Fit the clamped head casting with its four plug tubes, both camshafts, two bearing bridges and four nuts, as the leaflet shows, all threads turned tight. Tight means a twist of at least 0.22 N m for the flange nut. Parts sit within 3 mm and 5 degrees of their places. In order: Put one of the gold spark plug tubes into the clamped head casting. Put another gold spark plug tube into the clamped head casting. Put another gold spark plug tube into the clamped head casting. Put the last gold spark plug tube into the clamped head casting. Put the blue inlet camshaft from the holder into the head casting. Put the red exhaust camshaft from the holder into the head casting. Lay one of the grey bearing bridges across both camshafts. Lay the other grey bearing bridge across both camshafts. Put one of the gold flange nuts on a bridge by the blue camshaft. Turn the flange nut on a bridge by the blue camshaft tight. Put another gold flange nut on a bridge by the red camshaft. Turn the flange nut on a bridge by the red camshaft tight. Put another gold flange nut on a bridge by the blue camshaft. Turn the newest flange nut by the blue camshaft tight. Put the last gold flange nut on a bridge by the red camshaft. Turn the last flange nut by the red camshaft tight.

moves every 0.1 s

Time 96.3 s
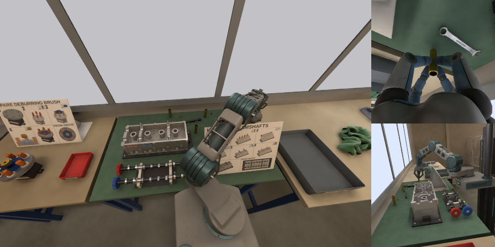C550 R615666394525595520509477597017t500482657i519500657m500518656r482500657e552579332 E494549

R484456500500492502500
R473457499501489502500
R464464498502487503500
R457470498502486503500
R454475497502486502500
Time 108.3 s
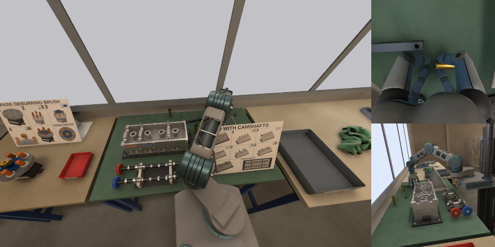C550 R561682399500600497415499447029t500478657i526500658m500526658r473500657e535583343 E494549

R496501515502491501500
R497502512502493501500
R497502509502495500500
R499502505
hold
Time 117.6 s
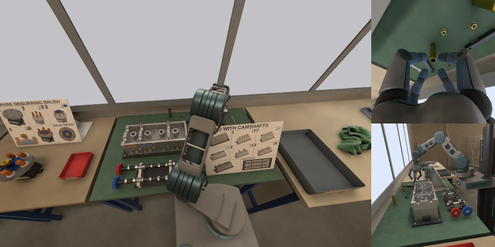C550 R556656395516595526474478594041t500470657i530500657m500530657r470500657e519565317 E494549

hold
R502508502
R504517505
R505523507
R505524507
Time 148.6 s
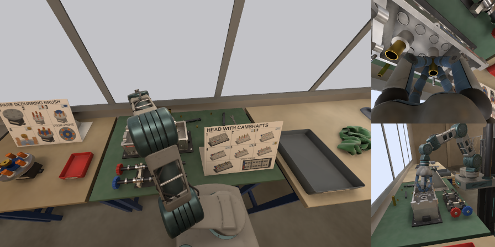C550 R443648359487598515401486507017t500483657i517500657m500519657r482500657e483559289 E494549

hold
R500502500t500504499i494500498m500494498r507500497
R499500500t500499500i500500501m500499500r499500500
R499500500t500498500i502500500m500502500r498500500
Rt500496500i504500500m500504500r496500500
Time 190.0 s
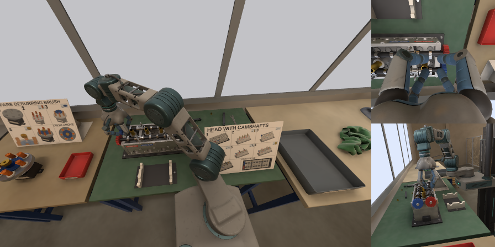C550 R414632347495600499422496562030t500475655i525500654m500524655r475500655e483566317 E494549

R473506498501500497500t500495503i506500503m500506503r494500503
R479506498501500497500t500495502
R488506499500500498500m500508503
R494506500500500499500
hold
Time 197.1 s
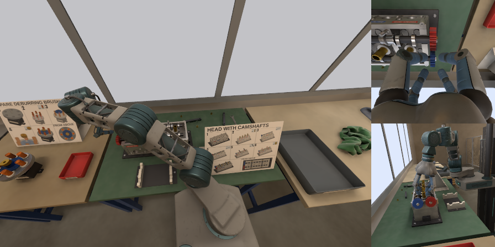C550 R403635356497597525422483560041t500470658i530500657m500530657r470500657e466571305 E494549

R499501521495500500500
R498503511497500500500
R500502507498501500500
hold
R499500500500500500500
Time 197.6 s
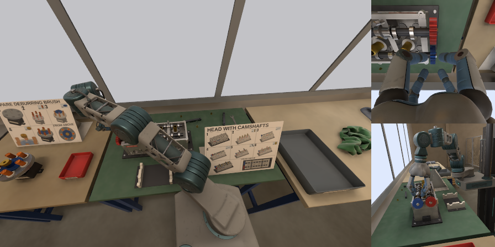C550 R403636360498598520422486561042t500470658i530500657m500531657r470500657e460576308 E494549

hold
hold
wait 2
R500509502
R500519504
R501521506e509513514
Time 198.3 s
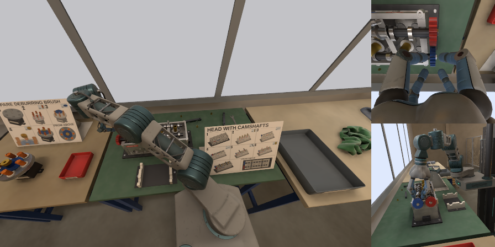C550 R403639361498598520422486561042t500470658i530500657m500531657r470500657e462578311 E494549

R499518504t500503500i497500500m500497500r503500500
R499513502t500504499i496500499m500496499r505500499
R500508502t500502500i497500500m500497500r502500500
R500504501t500503499i496500499m500496499r505500499
Rt500499500i501500500m500501500r499500500
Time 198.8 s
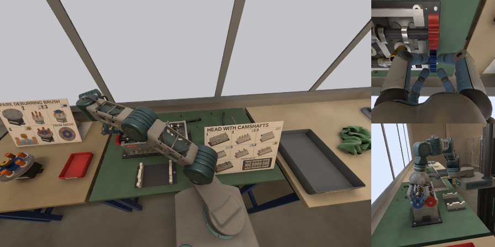C550 R402646362498598520422486561035t500473657i527500657m500527657r473500657e463582314 E494549

Ri500500501m500500501
Rt500504501i497500501m500497501r503500501
Rt500504501i497500501m500497501
Rt500505500i495500500m500496500
Rt500501500i495500500m500495500r505500500
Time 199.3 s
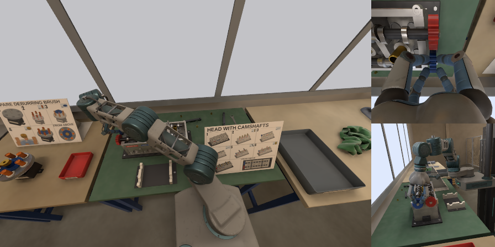C550 R402646362498598520422486561028t500476658i523500658m500523658r476500658e464582314 E494549

R500500500i495500500m500495500r500500499
Ri499500500m500498500
Rt500505498i495500498m500495498r507500497
Rt500509496i490500495m500491495r513500495
Rm500490495r514500495
Ri490500495r511500495
R500499500
hold
Rr510500496
R500499500501500500500
R500500498505500501500
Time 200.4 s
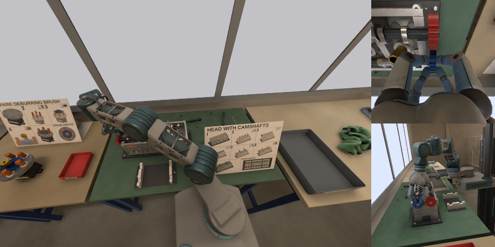C550 R402647362498598520422486561024t500478657i521500657m500521657r478500657e464582314 E494549

R500500497510500501500
R501500496512500501500i490500495m500490495r511500495
R501500496512500501500
R501500497508500501500i489500495m500489495r512500495
Rt500506498i491500496m500491496r510500496
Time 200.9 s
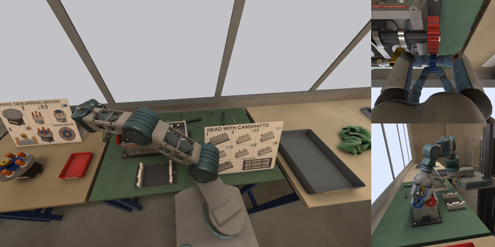C550 R402647361496593538423473557023t500478657i521500657m500521657r478500657e467578309 E494549

Rt500502500i497500499m500497499r503500499
Rt500499500i501500500m500501500r499500500
Rt500497500i503500500m500503500r497500500
Rt500495500i505500500m500505500r495500500
Rt500496500
hold
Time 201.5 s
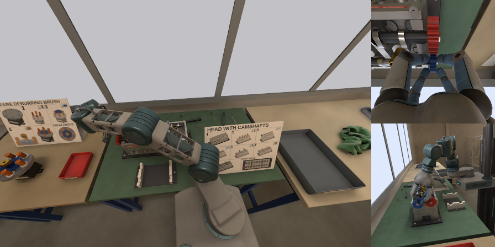C550 R403647361496592538423473557031t500474657i525500657m500525657r475500658e467578308 E494549

Ri502500500m500502500r498500500
Rt500499500
hold
hold
Rt500499500
hold
Rt500498500
hold
R500501500
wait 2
R500491496
R503479492t500495502i503500500m500503500r497500500
R511468490498500503500t500496501m500504500
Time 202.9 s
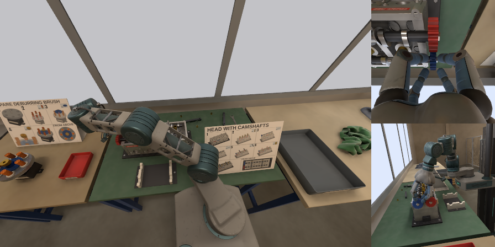C550 R403643359496592538423473557038t500471657i528500657m500528657r472500658e467576307 E494549

R523464492495500505500i503500500r497500500
R538471501493501507500i502500500
R547482508492501508500
R552491513493501508500e573487518
R554496514495501507500
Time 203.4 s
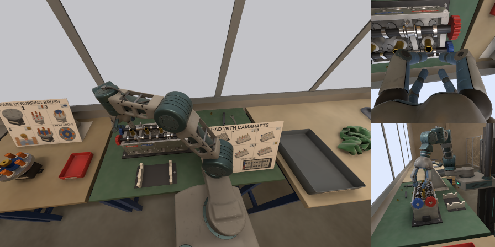C550 R422630361484595529427469561044t500468658i531500657m500531658r469500658e497565313 E494549

R553500514496501505500
R551502515497501503500
R551504516498501502500
R551505516499502501500
R550506517500503500500
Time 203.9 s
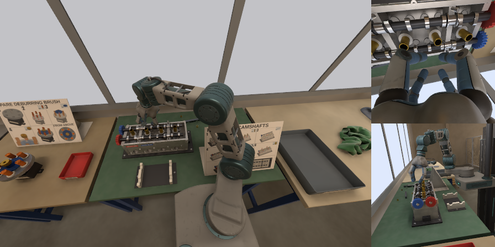C550 R448631368480594526430467564044t500468658i531500657m500531658r469500658e524559314 E494549

R549507517501502498500
R549508517501502497500
R550508518501503497500
R549508518501503497500
R549509518501503497500
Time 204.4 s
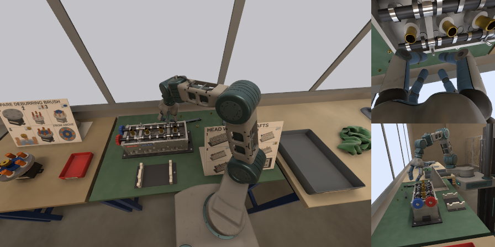C550 R475636378484594529432468566044t500468658i531500657m500531658r469500658e539556313 E494549

R549510518501503497500
R548511518501503497500
R548511518501503497500
R548511518501502497500e517503502
R548511518501502497500e517504502
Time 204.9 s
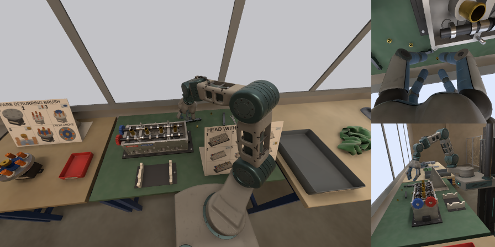C550 R504642389491594532434471569044t500468658i531500657m500531658r469500658e549556313 E494549

R548512518501503497500e515505504
R547513518500503497500
R547513519500503497500
R547513519500503497500
R547513519499503498500
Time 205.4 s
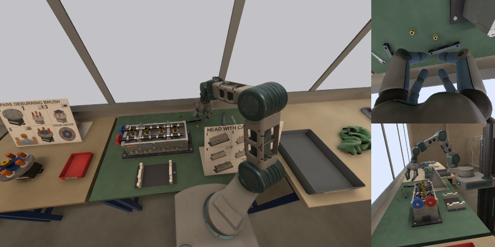C550 R530649399498595532436474573044t500468658i531500657m500531658r469500658e556559317 E494549

R547513519497502498500
R548514519496502498500
R547515519495503498500
R546516519493503499500
R546517520491502500500
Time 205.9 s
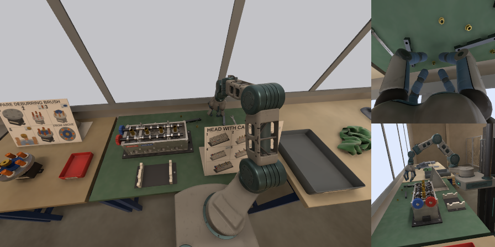C550 R553656409502597525439482577044t500468658i531500657m500531658r469500658e563565329 E494549

R545518520490502501500
R540517517490502501500
R533516514491502501500
R524514511492502501500
R517512508494501501500
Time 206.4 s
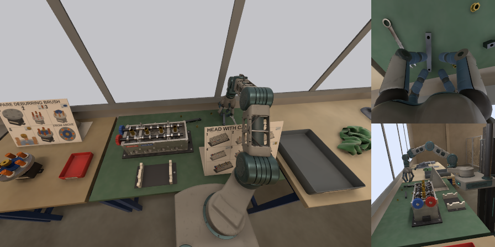C550 R575666418500600505442496581044t500468658i531500657m500531658r469500658e570579346 E494549

R510509505496501500500
R505506502498501500500
R502504501
hold
R500500500
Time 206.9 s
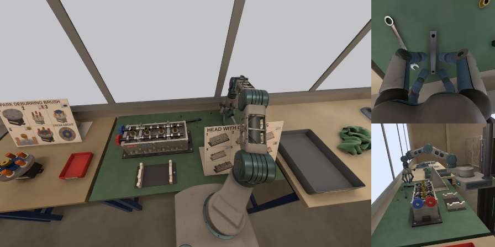C550 R578669419499600500443499582044t500468658i531500657m500531658r469500658e571584350 E494549

hold
hold
hold
R500507500
R500514500499500499500e500509502
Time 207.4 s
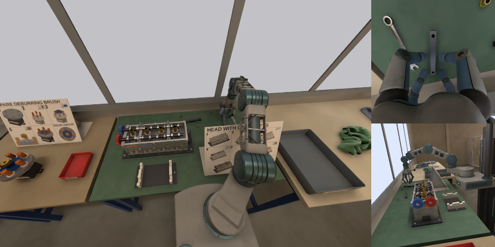C550 R578670419500600501443499582044t500468658i531500657m500531658r469500658e571584350 E494549

R500519500
R499521500500501500500
R499519500
R500514499t500501500i499500500m500499500r501500500
R500509500t500505498i493500497m500493497r508500497
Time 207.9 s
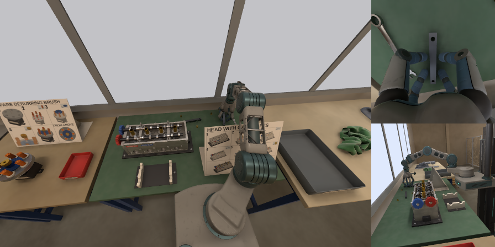C550 R578680419500600500443500582043t500469658i531500657m500531657r469500658e571589352 E494549

R500506500t500501500i499500500m500499500r501500500
R500503500t500506498i492500497m500491497r509500497
Rt500509496i486500494m500486494r514500494
Rt500501500i498500500m500498500r502500500
Rt500500502i505500503m500506503r495500503
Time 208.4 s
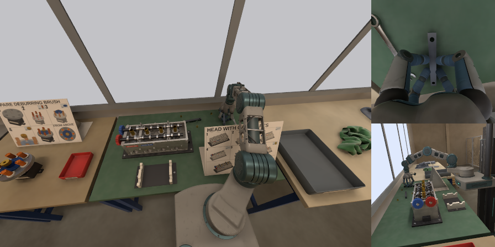C550 R578682419500600500443500582029t500475655i522500654m500523655r477500655e571590352 E494549

Rt500500501i500500501m500498500r503500500
R500500500t500513494i481500491m500480490r521500490
Rt500524486i463500477m500462477r537500476
Rt500524486i464500476m500463475r536500475
Ri467500477m500465476
hold
Rt500521489
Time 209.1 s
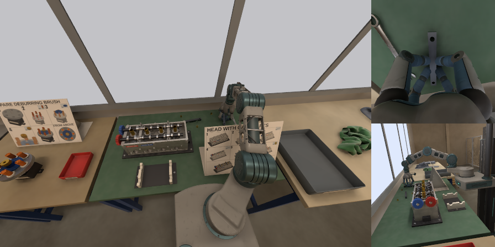C550 R578682419500600500443500582021t500479654i519500654m500520654r480500655e571590352 E494549

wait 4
R500499500
hold
hold
hold
R500492500
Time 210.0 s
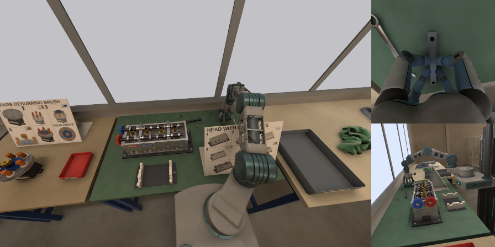C550 R578682419500600500443500583021t500479654i519500654m500520654r480500655e571590352 E494549

R500484500
R498476499
R495470497500499500500
R482465493500498500500
R470464487499498500500
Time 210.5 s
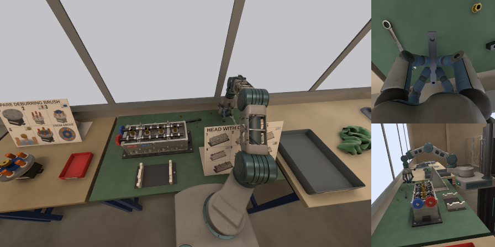C550 R573666417500600500442500581021t500479654i519500654m500520654r480500655e569582348 E494549

R461467484499497500500
R457471482e483478481
R455475481500498500500e483481481
R454477481499497500500
R453479481499497500500
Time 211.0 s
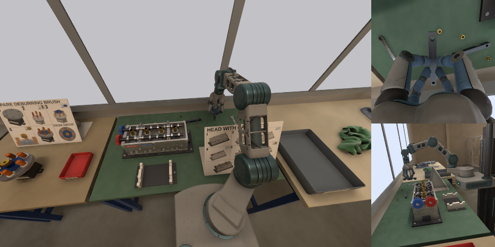C550 R552653408501600500439500579021t500479654i519500654m500520654r480500655e560570338 E494549

R452481481499497501500
R452481480499497501500
R452482480
R452484480500498500500t500520489i468500478m499465476r535500475
R452484481500497500500m499465476
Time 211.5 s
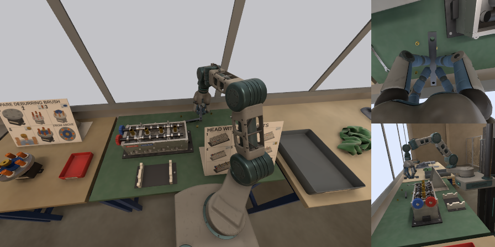C550 R523642396500600500435500576021t500479654i519500654m500520654r480500655e550563330 E494549

R451485481499497500500m499465476
R451487480499497500500m499466476
R451487480m499466476e481499494
R451487480500498500500m498465476
R451488481500497501500m498465476
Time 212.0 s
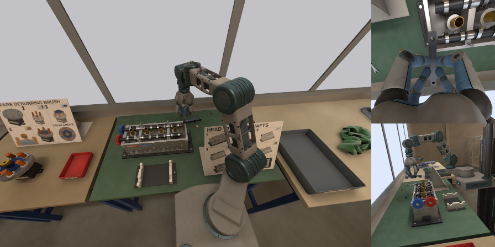C550 R499635386501600500432500573021t500479654i519500654m500520654r480500655e538561326 E494549

R450490480499497501500m498465476
R450490480500497500500m498465476
R450491481500498500500m498465476
R449492480500498500500m498465476
R450493480500497500500m498465476
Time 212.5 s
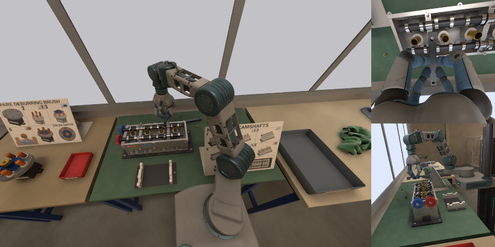C550 R472630375501600500428501570021t500479654i519500654m500520654r480500655e524561325 E494549

R450495480500497500500m498465476
R450497480500498501500m498465476
R449500481500498501500m498465476
R451502481500497500500m498465476e464513500
R456506483500497500500m498465476
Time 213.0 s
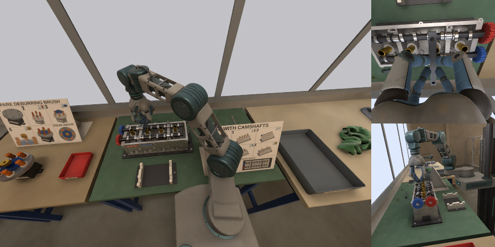C550 R442630363501600500425501566021t500479654i519500654m500520654r480500655e505566325 E494549

R465509486500498501500m498465476
R475512490500498501500m498465475
R484513493m498465475
R492512497m498465475
R497508499m498465475
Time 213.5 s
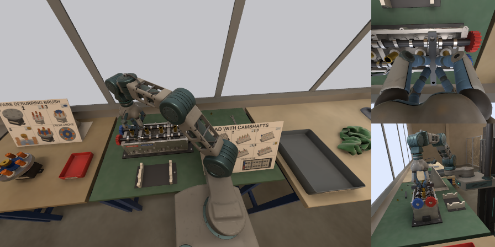C550 R432636359500600499423501564021t500479654i519500654m500520654r480500655e495570324 E494549

R500504500m498465475
Rm498465475
Rm498465475
Rm498465475
Rm497465475
Rm497465475r536500474
R500500500m497465475
R500502499m497465475
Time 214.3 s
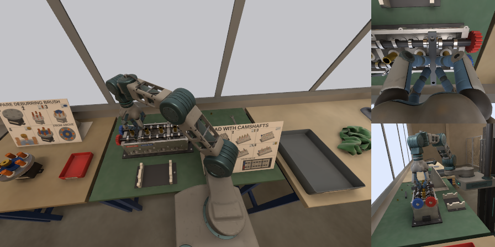C550 R432637359500600500423500564021t500479654i519500654m500520654r480500655e495570324 E494549

R500504499m497465475
R500505500m497465475
R501505500m497465475
R501506500m497465475
R500506499m497465475
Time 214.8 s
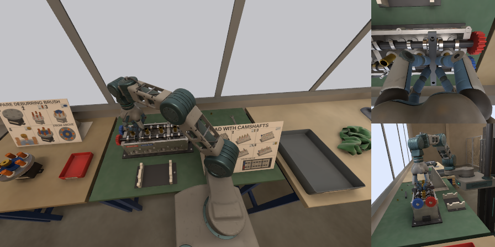C550 R432640359500600499423500564021t500479654i519500654m500520654r480500655e495571324 E494549

R500505500m497465475
R500504500m497465475
Rt499519490m497465475
R500501500m497465475
Rm497465475
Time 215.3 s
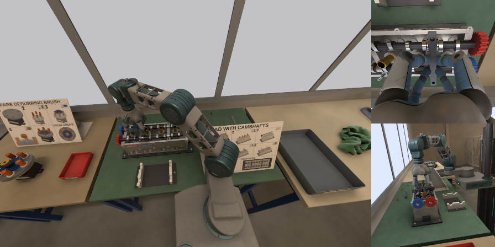C550 R432642359500600499423500564021t500479654i519500654m500520654r480500655e495571325 E494549

Rm497465475
Rm497465475
Rm497465475
Rt499519490m497465475
Rt499519490m497465475
Rt499519490m497465475
R500502500t499519490m497465475
R500504500t499519490i468500479m497465475
R501504500t499519490m497465475
R501503500m497465474r536500473
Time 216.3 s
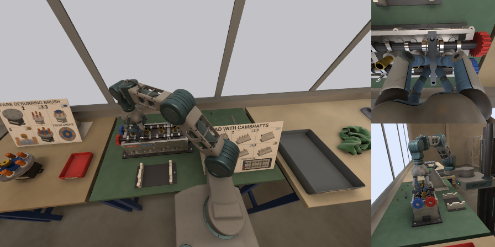C550 R432643359500600499423500564021t500479654i519500654m500520654r480500655e495571325 E494549

Rt499519490m497465475
R499501500t499519490m497465475
Rt499519490m497465475
R499500500t499519490m497465475
R499500499t499519490m497465475
Rt499519490m497465475
R500500499t499519490m497465475r537500473
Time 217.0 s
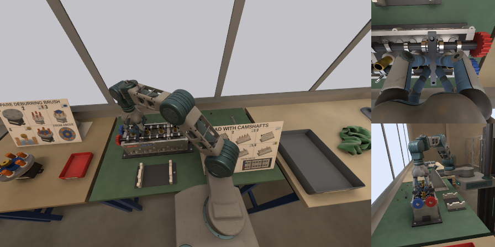C550 R432644359500600499423500564021t500479654i519500654m500520654r480500655e495572325 E494549

R501501499t499519490m497465475
R501503500t499519490m497465474
R500504500t499519490m497465474
R500504500t499519490m497465474
R500504500t499519490m497465474
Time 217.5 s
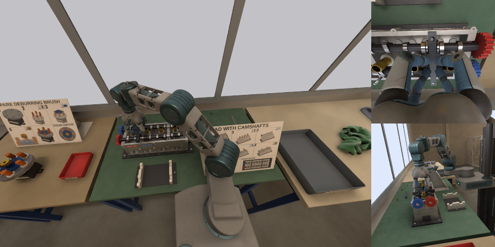C550 R432646358500600499423500564021t500479654i519500654m500520654r480500655e495572325 E494549

Rt499519490m497465474
Rt499519490m497465474
Rt499519490i469500479m497465474
Rt499519490m497464474
Rt499519490m496464474
Rt499519490m496464474
R500500500t499514493i475500485m497472482r529500481
Rt500505498i491500496m499490495r511500495
Rt500499500i501500500m500501500r499500500
Rt500497500i503500500m500503500r497500500
